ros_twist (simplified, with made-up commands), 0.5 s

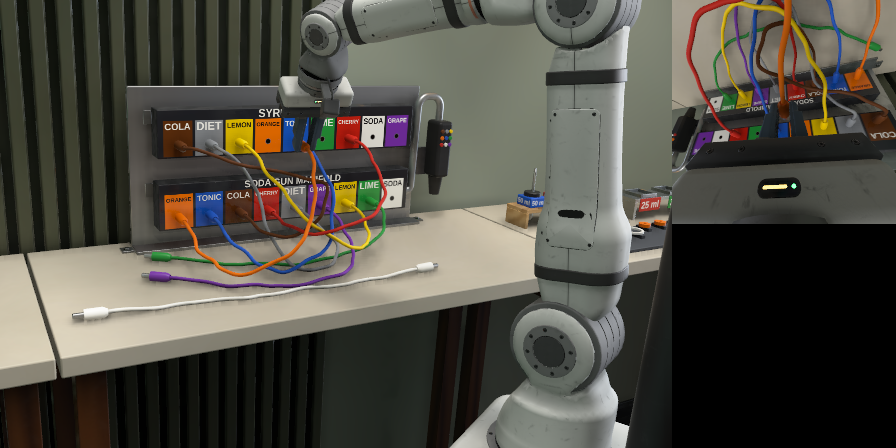R 556 -99 215, 42 -32 -85, 59 81 -2, 14. Base. Camera -145 845 421, 53 -80 -28, -82 -57 5

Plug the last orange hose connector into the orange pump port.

twist: {linear: {x: 0.138, y: -0.057, z: -0.018}, angular: {x: 0.04, y: 0.05, z: 0.23}}
gripper: {position: 0.000}
cmd_vel: {linear: {x: 0.000, y: 0.000}, angular: {z: 0.000}}
